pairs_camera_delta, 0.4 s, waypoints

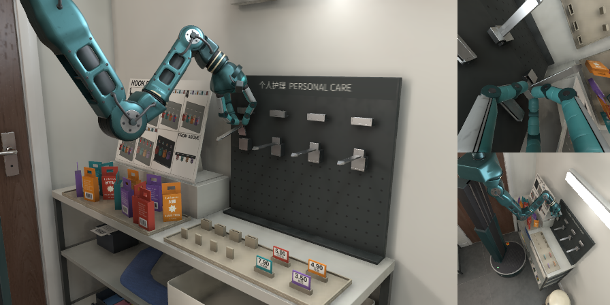R 23 -85 1049, 23 87 44, -96 12 26, 13, tips 0 -20 152, 4 2 145, -18 10 151. Base. Camera 427, 0 -98 -21

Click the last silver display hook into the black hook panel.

position x=+2 y=+3 z=+4 rotation rx=-1.0 ry=-0.6 rz=+0.4 grip=-13 thumb thumb_x=+0 thumb_y=+10 thumb_z=-5 index index_x=+0 index_y=+0 index_z=+0 middle middle_x=+14 middle_y=-8 middle_z=-7
